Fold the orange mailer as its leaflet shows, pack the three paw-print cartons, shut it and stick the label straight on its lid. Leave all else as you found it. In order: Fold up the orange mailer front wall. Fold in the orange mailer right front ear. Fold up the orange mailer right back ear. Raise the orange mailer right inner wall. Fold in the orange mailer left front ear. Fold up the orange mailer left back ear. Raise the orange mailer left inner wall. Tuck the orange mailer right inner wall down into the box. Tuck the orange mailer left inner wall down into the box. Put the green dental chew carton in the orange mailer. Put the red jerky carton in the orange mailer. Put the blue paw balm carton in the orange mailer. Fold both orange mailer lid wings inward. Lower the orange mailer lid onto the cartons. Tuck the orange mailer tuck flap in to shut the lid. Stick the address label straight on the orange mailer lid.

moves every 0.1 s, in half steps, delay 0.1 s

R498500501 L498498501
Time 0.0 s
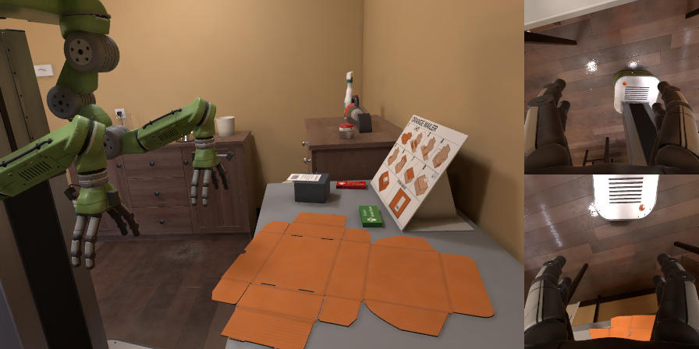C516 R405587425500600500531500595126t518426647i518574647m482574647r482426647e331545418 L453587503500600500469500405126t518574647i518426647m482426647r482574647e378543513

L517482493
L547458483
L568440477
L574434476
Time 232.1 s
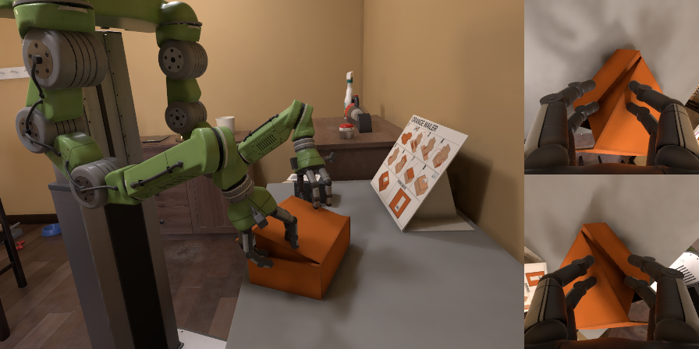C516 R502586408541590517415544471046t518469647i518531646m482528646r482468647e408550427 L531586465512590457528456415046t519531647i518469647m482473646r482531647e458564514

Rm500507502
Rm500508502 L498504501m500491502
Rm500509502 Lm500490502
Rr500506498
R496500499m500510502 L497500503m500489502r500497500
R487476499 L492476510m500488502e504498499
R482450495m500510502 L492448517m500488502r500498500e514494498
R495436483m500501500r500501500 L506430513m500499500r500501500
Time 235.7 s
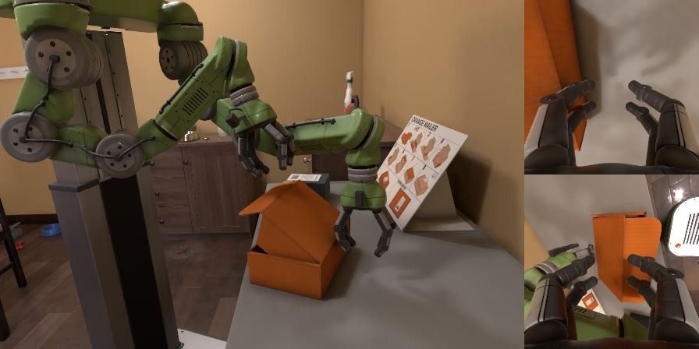C516 R503549433532593484416536541046t518469647i518531646m482532647r482469646e421535432 L550594419502600491590494456046t519531647i518469647m482468647r482531647e491536476

R489524507 L495500505
R483552513 L494502508
R483562513 L494502508
R487556512 L495500505
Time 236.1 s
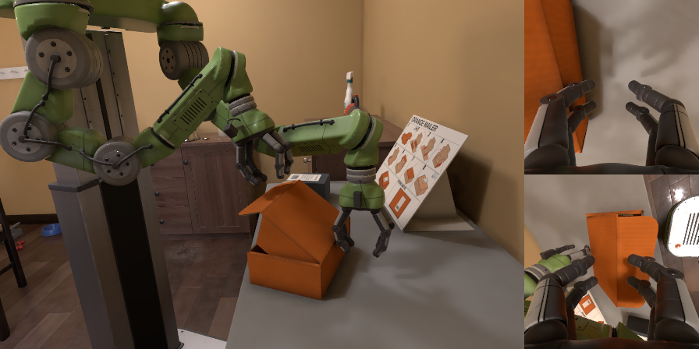C516 R501556434532593484416536541046t518469647i518531646m482532647r482469646e418539432 L549595420502600491590495456046t519531647i518469647m482468647r482531647e490537477

R490550509 L495500505
R493544506
R498538501
R502534499499500498500 L499498502
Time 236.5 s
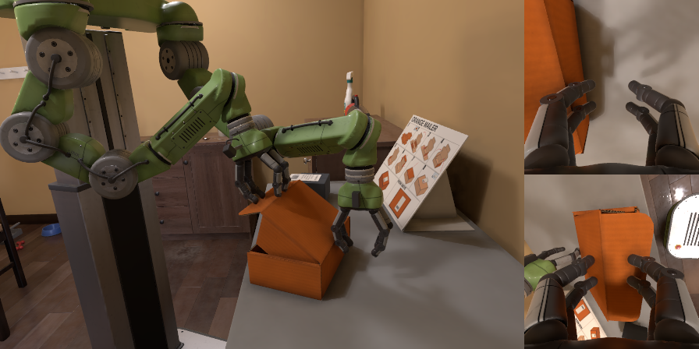C516 R499566436532593484416536541046t518469647i518531646m482531646r482469646e415547432 L549595421502600491590494456046t519531647i518469647m482468647r482531647e490538477

R506532498498500494500
R507532496495500489500
R509532495491500484500
R511532495491500482500m500499500
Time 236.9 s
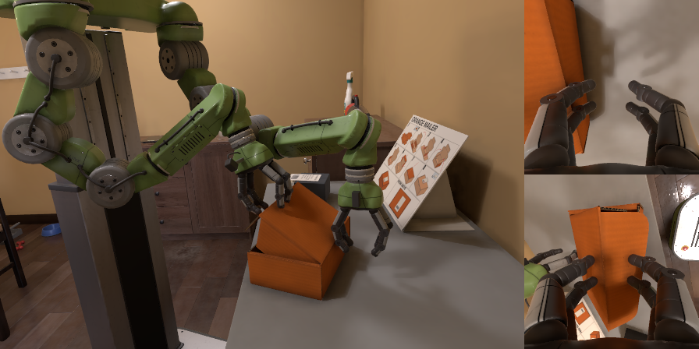C516 R501573435537591482418541541047t518469647i518532646m482532646r482469646e412552431 L549595421502600491590494456046t519531647i518469647m482469647r482531647e490538477

R511530495491500484500
R509528495494500487500m500498500
R505520497i500498500
R502508499499500496500m500497500 Li500498500
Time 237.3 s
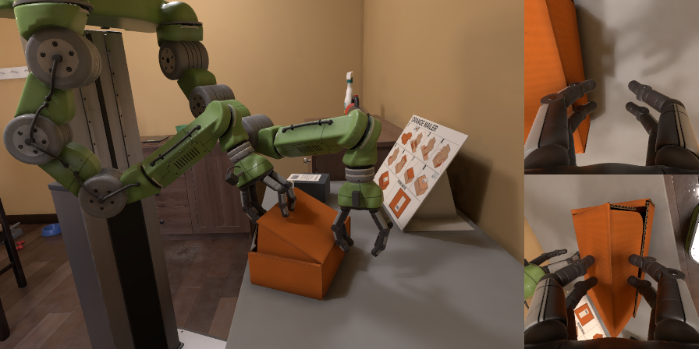C516 R503579434545586478423550538048t518469647i518532646m482533647r482469646e407557431 L549595421502600491590494456045t519531647i518470647m482470647r482531647e490538477

hold
Rm500496500
Ri500497501 Li500497500m500499499
hold
Rm500496500
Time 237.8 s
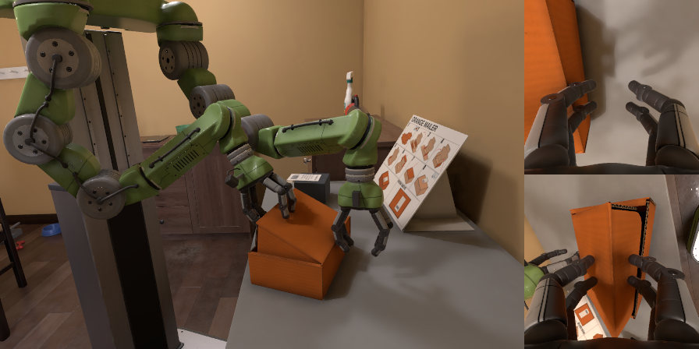C516 R503579434546586478423551538047t518469647i518532647m482532647r482469646e406558430 L549595421502600491590495456045t519531647i518471647m482470646r482531647e490537477

Li500496500m500498500
Rm500496500
Lm500497501
R500502500498502499500i500497499 Li500496500
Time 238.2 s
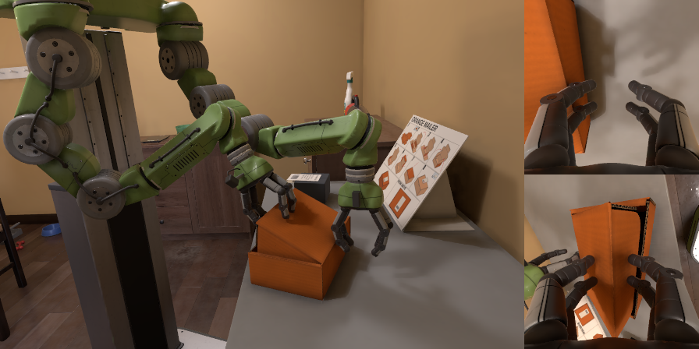C516 R503579434546586478423551538047t518469647i518531647m482531647r482469646e406558430 L549595421502600491590495456045t519531647i518470646m482470646r482531647e490537477

R498510499497504495500
R491518498495504489500 Li500496500
R486522502492502488500i500499500 Li500495500
R485520504493502489500 Li500495501
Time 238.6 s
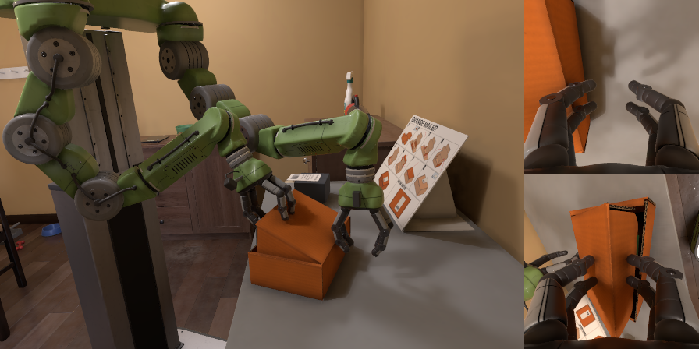C516 R502581434548584475426554539045t518469647i518529646m482530647r482469646e404559430 L549595421502600491590495456045t519531647i518470646m482469647r482531647e490537477

R485512506504502507500
R487504506514500527500i500501500m500498500
R491502505522500542500t500502500
R493506504525500547500t500503500m500500499r500502500 Li500498500m500501500
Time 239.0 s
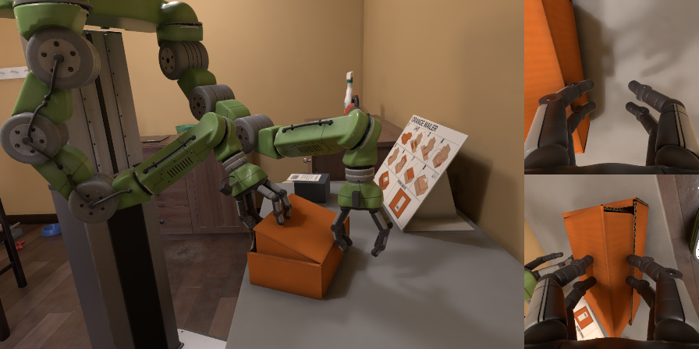C516 R499584435541589478422546541047t518467647i518530646m482529647r482467647e407557430 L549595421502600491590495456049t519531647i518467647m482468647r482531647e490538477

R493508506525500545500t500504499i500501500m500502500
R493516506522500542500r500503500 Li500501500
R495524503517500531500 Li500503500
R496528501512500522500t500500501m500501500r500505499
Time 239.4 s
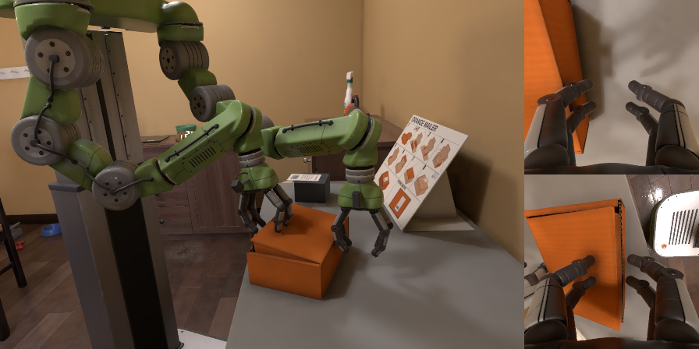C516 R498586436515599492413517546045t518470646i518531646m482530647r482466647e417552431 L549595421502600491590495456050t519531647i518466647m482468647r482531647e490538477

R496520501
Rt500499500r500505499
Rt500499500r500503500
Rr500499501
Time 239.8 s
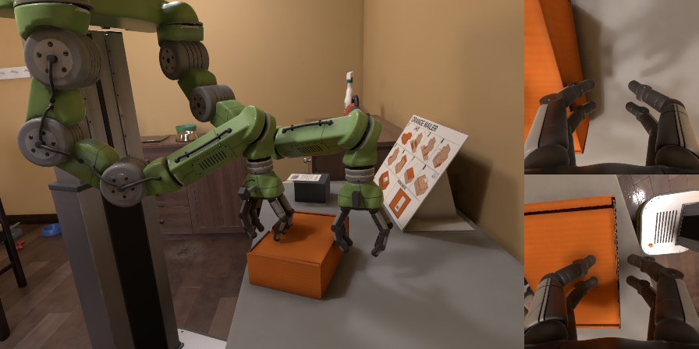C516 R497590436505600498412506547045t518470647i518531646m482531647r482471646e421551431 L549595421502600491590494456047t519531647i518468647m482469647r482531647e490538477

hold
Rt500499500r500498501
Rr500497501
hold
Rr500496501
Rt500501500
hold
Rr500495501
R498496501 L501492502
R496468501498496501500r500494501 L506454500
R493438498497494497500r500497500 L512412505499498498500
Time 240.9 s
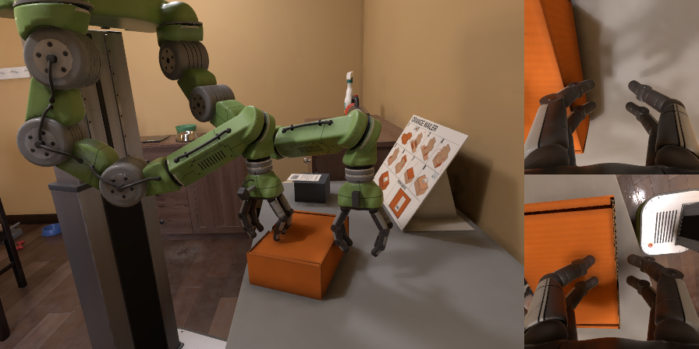C516 R497589436505600498412506546046t518469647i518531646m482531647r482468647e421550431 L549594421502600491590495456047t519531647i518468647m482469647r482531647e490537477

R487426483495494489500r500501500e481462497 L510398537500498492500e510482497
R477436467491498482500r500503499 L499410581500498485500e486530539
R467448447486500473500 L484428633499500480500e460562573
R461462434483502467500r500502500 L474448664500500477500
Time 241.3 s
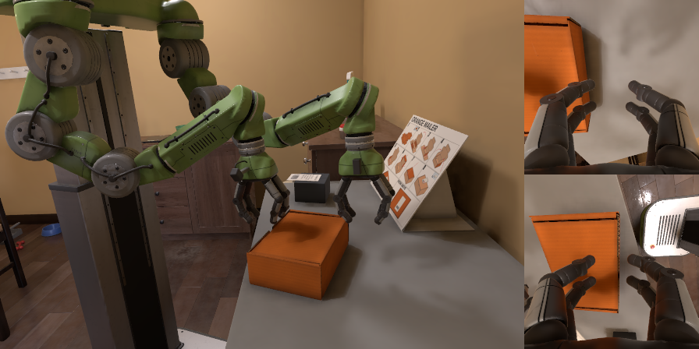C516 R495577432513599495411514543046t518469647i518531646m482531647r482467647e416545430 L551576428508599491590489457047t519531647i518468647m482469647r482531647e489538481

R471474452487502476500 L479468622502500483500
R487492481 L489490553
R500500494
hold
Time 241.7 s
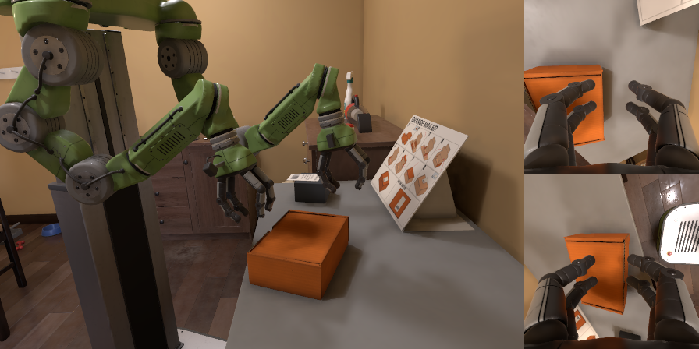C516 R489571423528595487415531542046t518469647i518531646m482531647r482469647e405549429 L548568452520597490588477457047t519531647i518468647m482469647r482531647e481547494

hold
hold
hold
R493498504
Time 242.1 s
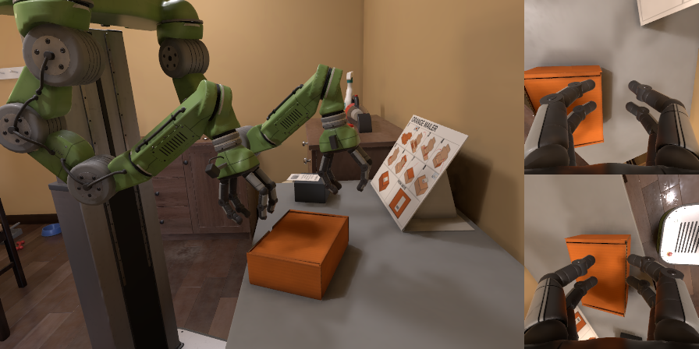C516 R490571422528595487415531542046t518469647i518531646m482531647r482469647e405549429 L548569451519598491588479457047t519531647i518468647m482469647r482531647e481547494

R497498503
L498500501
hold
R498500501
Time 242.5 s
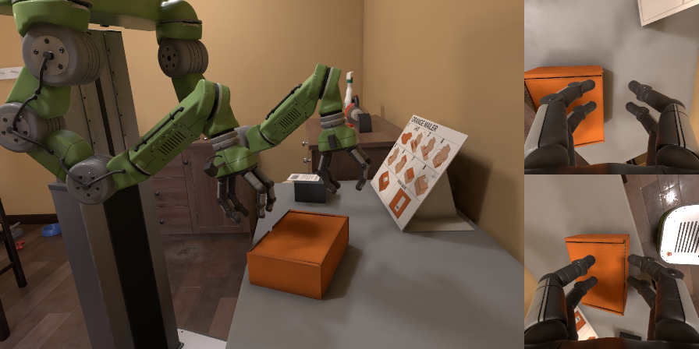C516 R490571423528595487415531542046t518469647i518531646m482531647r482469647e405548429 L548569451519598491588479457047t519531647i518468647m482469647r482531647e481547494

hold
hold
hold
hold
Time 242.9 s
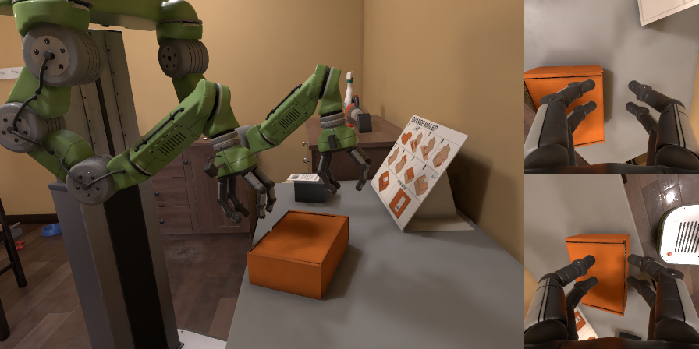C516 R490571423528595487415531542046t518469647i518531646m482531647r482469647e404549429 L548569451519598491588479457047t519531647i518468647m482469647r482531647e481547494

hold
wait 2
L500500500
hold
hold
